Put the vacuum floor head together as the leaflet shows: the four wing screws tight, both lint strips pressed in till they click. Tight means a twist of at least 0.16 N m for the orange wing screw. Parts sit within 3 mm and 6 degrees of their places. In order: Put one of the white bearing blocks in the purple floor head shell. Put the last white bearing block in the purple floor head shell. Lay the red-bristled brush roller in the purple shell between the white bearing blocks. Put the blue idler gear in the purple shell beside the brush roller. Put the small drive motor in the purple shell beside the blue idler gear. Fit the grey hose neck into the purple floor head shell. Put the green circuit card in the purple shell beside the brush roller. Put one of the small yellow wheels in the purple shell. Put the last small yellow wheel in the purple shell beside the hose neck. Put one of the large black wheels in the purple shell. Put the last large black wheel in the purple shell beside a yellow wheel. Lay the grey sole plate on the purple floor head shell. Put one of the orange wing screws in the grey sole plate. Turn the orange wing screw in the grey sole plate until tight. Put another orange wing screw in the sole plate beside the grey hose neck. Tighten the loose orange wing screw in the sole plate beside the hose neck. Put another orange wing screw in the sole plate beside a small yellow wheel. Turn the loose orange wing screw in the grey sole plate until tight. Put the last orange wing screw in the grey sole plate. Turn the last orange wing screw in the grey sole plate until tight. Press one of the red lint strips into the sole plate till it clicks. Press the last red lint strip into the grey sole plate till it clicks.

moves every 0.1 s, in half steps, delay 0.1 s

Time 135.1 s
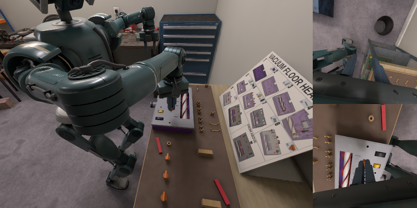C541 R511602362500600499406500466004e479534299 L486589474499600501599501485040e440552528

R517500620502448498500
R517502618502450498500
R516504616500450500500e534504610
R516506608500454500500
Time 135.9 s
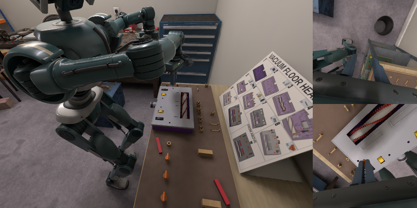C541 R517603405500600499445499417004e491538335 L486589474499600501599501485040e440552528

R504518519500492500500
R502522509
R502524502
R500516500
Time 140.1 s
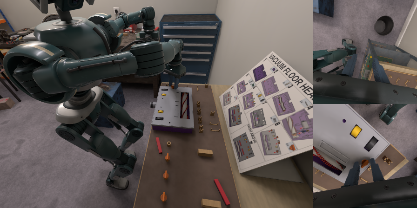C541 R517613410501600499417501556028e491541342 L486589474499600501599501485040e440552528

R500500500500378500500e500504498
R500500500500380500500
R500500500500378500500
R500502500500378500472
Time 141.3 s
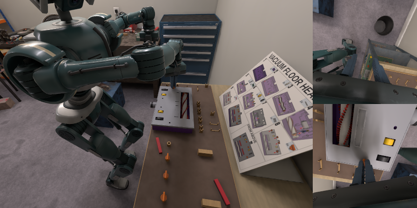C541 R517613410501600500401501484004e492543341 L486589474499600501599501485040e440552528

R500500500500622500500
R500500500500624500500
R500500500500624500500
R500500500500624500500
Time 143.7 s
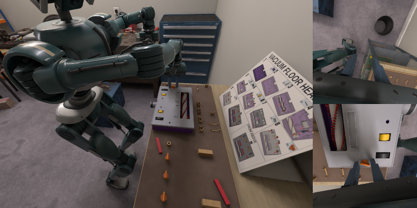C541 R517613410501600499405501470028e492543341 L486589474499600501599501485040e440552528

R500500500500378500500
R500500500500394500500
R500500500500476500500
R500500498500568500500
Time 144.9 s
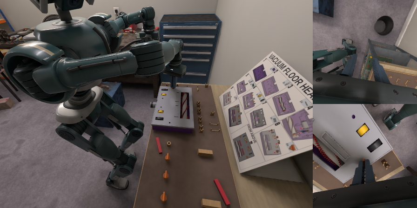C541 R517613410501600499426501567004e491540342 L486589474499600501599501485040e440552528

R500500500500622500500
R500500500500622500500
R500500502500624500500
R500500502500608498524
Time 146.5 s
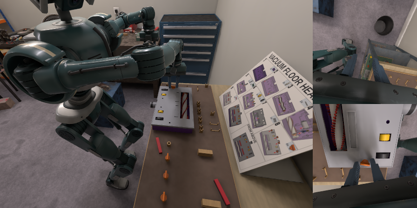C541 R517613410501600499404501471028e492543341 L486589474499600501599501485040e440552528

R500500500500378500500
R500500500500384500500
R500500500500428500500
R500500500500472500500
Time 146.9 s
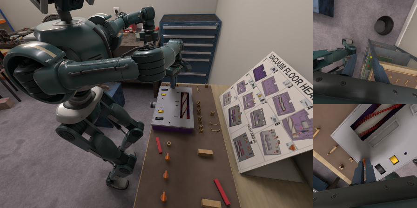C541 R517613410501600500450500413004e492544341 L486589474499600501599501485040e440552528

hold
R500500500500500500500
hold
R500500500500508500500
R500500500500550500500
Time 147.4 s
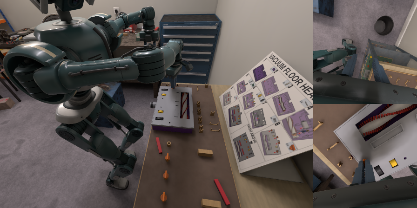C541 R517613410501600500452500412004e492545341 L486589474499600501599501485040e440552528

R500500500500594500500
R500500500500618500500
R500500500500622500500
R500500500500622500500
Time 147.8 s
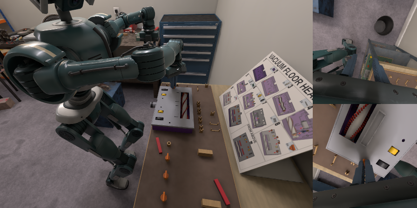C541 R517613410501600499412500452004e492544341 L486589474499600501599501485040e440552528

R500500500500622500500
R500500500500622500500e498484502
R500500500500622500500
R500500500500624500500
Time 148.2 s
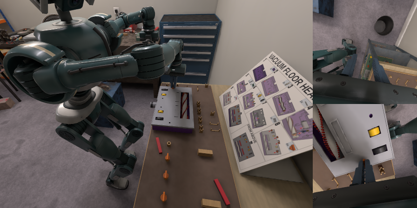C541 R517613410501600499413501549004e491541342 L486589474499600501599501485040e440552528

R500500500500624500500
R500500500500624500500
R500500500500622500500
R500500500500620500500
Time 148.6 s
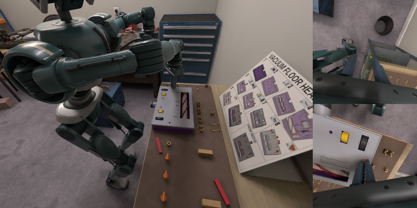C541 R517613410500600500484500599004e491538343 L486589474499600501599501485040e440552528

R500500502500606500524
R500500500500522500500
R500500500500434500500
R500500500500386500500
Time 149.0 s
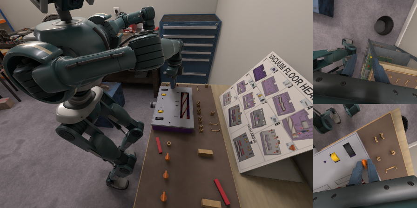C541 R517613410501600500524500597023e491538343 L486589474499600501599501485040e440552528

R500500498498378500500
R500500498500378500500
R500502500500378500500e500506498
R500500500500378500500
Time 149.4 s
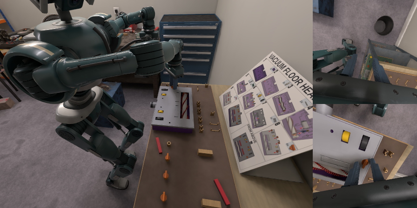C541 R517613410500600499441501581028e491540342 L486589474499600501599501485040e440552528

R500500500500376500500
R500500500500378500500
R500500500500378500500
R500500500500376500500
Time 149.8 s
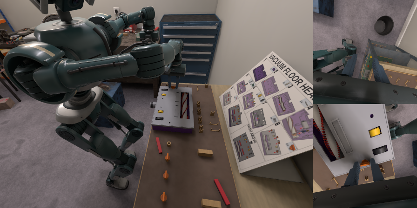C541 R517613410501600499400501505028e492543341 L486589474499600501599501485040e440552528

R500500500500376500472
R500500500500378500500
R500500500500392500500
R500500500500476500500
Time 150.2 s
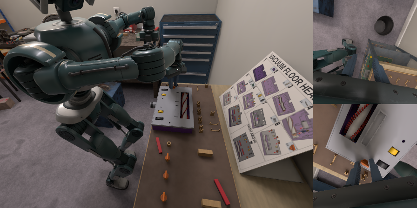C541 R517613410501600500434501425015e492545341 L486589474499600501599501485040e440552528

R498500500500568500500
R500500500500614500500e499488504
R500500500500624500500
R500500500500624500500
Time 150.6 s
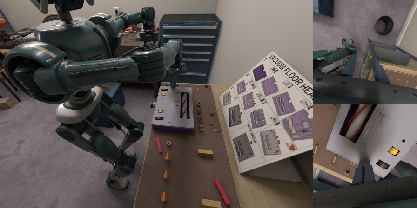C541 R517613410501600499408501462004e492543341 L486589474499600501599501485040e440552528

R500500500500624500500
R500500500500622500500
R500500500500622500500
R500500500500622500500e498484508
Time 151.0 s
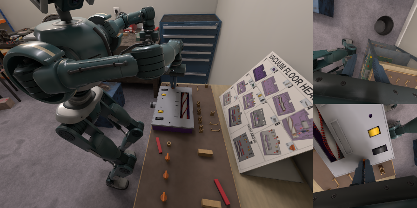C541 R517613410501600499413501549004e491541342 L486589474499600501599501485040e440552528

R500500502500622500500
R500500500500624498500
R500500500500624498500
R500500500500622498500
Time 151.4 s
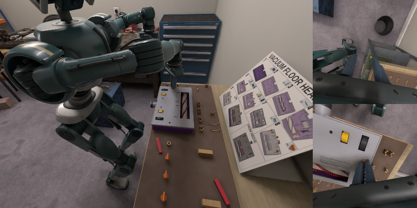C541 R517613410500600499473501596004e491539343 L486589474499600501599501485040e440552528

R502500502500614498500
R502500500500574500500
R500500500500528500500
hold
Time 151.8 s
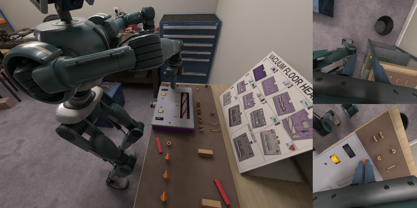C541 R517613410501600499547500588004e491536343 L486589474499600501599501485040e440552528

hold
R500500500500450500524
R500500500500400500500
R500500500500378500500
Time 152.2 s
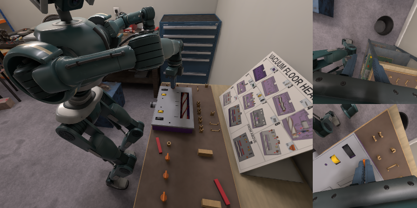C541 R517613410501600499525500597013e491538343 L486589474499600501599501485040e440552528

R500500498500378500500
R500500500500378500500
R500502500500376500500
R500500500500378500500
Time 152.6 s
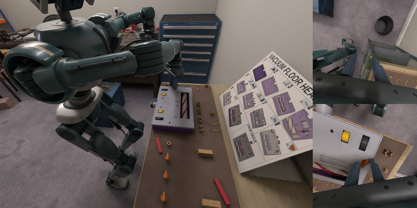C541 R517613410501600499450501586028e491540342 L486589474499600501599501485040e440552528

R500500498500378500500
R500500500500376500500e500504498
R500500500500378500500
R500500500500378500500
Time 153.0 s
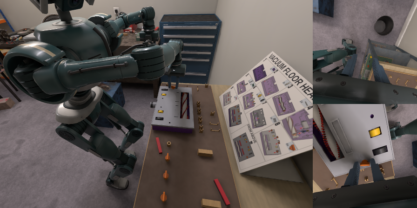C541 R517613410501600499400501504028e492543341 L486589474499600501599501485040e440552528

R500500500500376500472
R500500500500376500500
R500500500500394500500
R500502500500476500500
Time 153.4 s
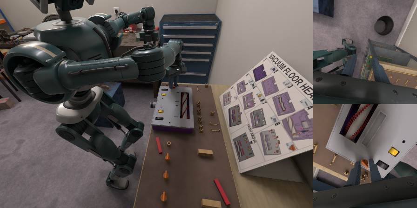C541 R517613410501600500434500425013e492545341 L486589474499600501599501485040e440552528

R500500500500566500500
R500500500500612500500
R500500500500624500500
R500500500500624500500e499486506
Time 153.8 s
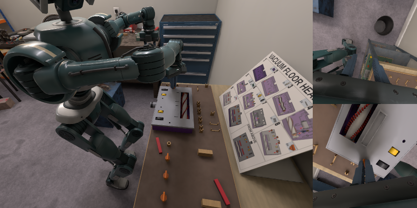C541 R517613410501600499408501461004e492544341 L486589474499600501599501485040e440552528

R500500500500622500500
R500500500500622500500
R500500500500620500500
R500500500500622500500
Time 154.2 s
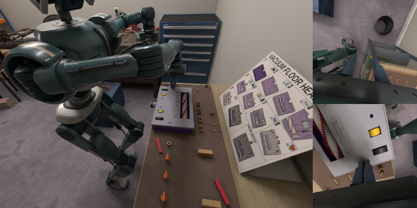C541 R517613410501600499412501547004e491541342 L486589474499600501599501485040e440552528

R500500500500622498500
R500500500500620498500
R500500502500620498500
R500500502500620498500
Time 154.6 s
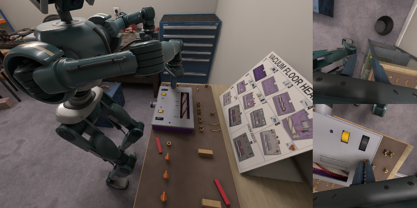C541 R517613410501600499481501598004e491539343 L486589474499600501599501485040e440552528

R500500500500618498500
R500500500500610498500e497480505
R500500500500598500500
R500500502500582500500
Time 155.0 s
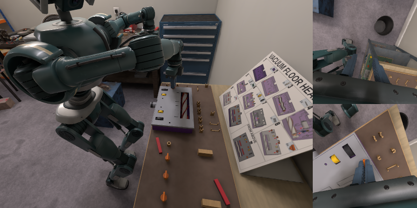C541 R517613410501600499559500580004e491536344 L486589474499600501599501485040e440552528

R500500502500564500500
R500500502500538500500
hold
hold
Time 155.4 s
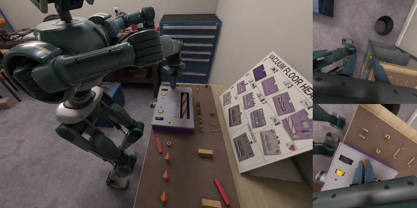C541 R517613410501600499584500554004e490535344 L486589474499600501599501485040e440552528

R500500500500502500514
R500500500500502500510
hold
hold
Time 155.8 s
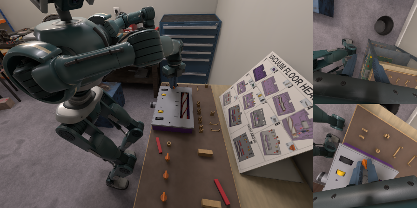C541 R517613410501600499585500552014e490535344 L486589474499600501599501485040e440552528

hold
R500494500
R500488500
R500480500
R498476498500498500500
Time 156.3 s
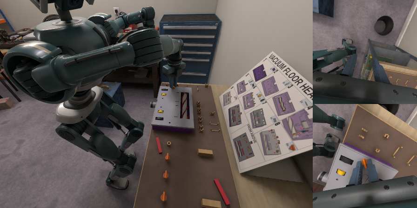C541 R517612410501600499585500552014e490534344 L486589474499600501599501485040e440552528

R498478483500488500500
R496482462500474500506
R494486435500456500500
R489488416500440500500
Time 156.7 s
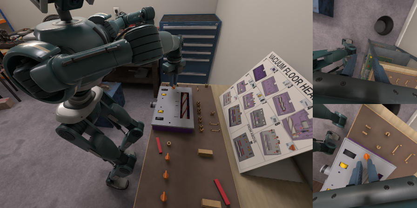C541 R517607405501600499578500563020e490530336 L486589474499600501599501485040e440552528

R487488401500428500500
R484490394500424500500
R485494388500420500500
R484496384498418502500
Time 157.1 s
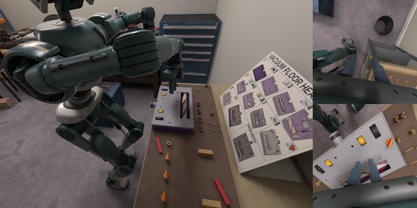C541 R514605384501600500535499594020e485529313 L486589474499600501599501485040e440552528

R484496386498420502500e456500402
R485498388498420500500e449504405
R483498388500418500500e442508408
R484500386498418502500e437512413
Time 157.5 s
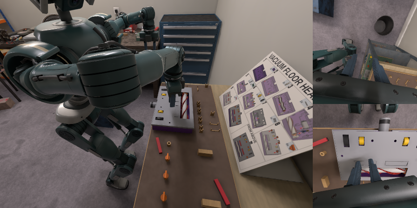C541 R510604360501600500477500597020e474531293 L486589474499600501599501485040e440552528

R484502384498418502500e431512420
R483506388498420502500
R485506388500420500500
R483508390500420502500
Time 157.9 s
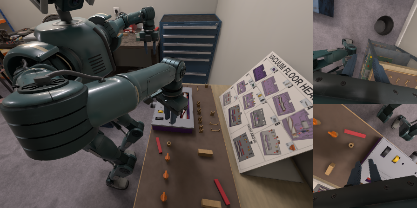C541 R507605336500600500426501568020e459534276 L486589474499600501599501485040e440552528

R485510401500428502500
R487512417498438500500
R491514439498454500500
R495514458498470500500
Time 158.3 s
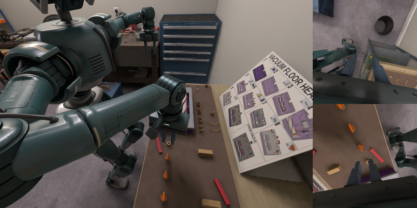C541 R504607316500600500403500525020e446539268 L486589474499600501599501485040e440552528

R498508479500486500500
hold
hold
hold
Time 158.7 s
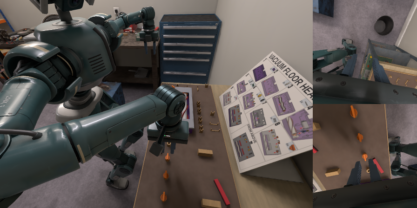C541 R503608313500600500401500516020e444540267 L486589474499600501599501485040e440552528

hold
R502516500e505494503
R502532500e509502504
R500536500
R500534500
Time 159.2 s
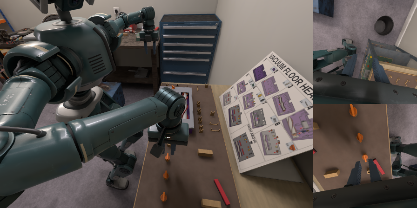C541 R503613313500600500401500516020e446541268 L486589474499600501599501485040e440552528

R500532500
R500528500
R498522500
R500512500500500500480
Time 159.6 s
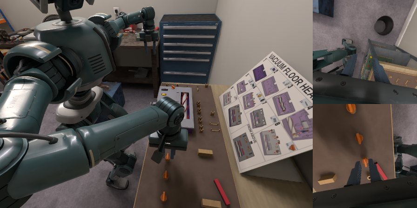C541 R503619313500600500401500516020e447543268 L486589474499600501599501485040e440552528

R500506500
hold
R500502500
hold
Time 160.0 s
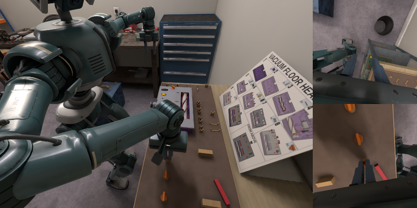C541 R503620313500600500401500516005e447543268 L486589474499600501599501485040e440552528

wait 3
R500488500
R500472500
R500454500
R500446500
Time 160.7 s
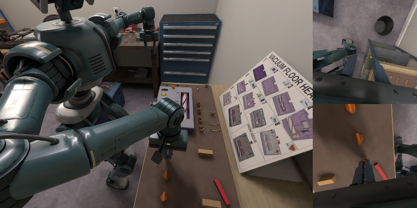C541 R503618313500600500401500516004e446542268 L486589474499600501599501485040e440552528

R500438502
R499440504
R499456522500490500500e509478508
R499472545500480502500e525478516
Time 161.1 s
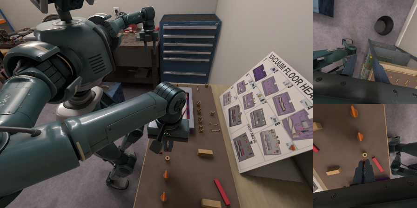C541 R503605313500600500401500516004e444539267 L486589474499600501599501485040e440552528

R499484571500468500500e544482526
R500486596500456500500e558480535
R498490614500448500500e571480548
R497492626500442500500e581482562
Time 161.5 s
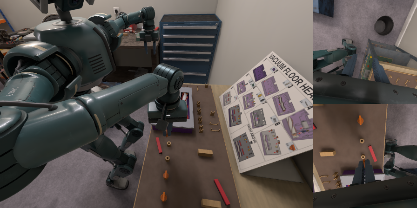C541 R503601327500600499400500493004e453534272 L486589474499600501599501485040e440552528

R498496631500440500500e583486571
R499496629502440500500e580488583
R498498631502440500500e577492590
R497502628502442500500e569496597
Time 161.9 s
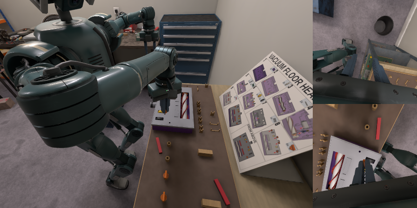C541 R503599357500600499415499447004e474530292 L486589474499600501599501485040e440552528

R497504620500446498500
R498506606500452498500
R498510585502460500500
R500512566502470500500
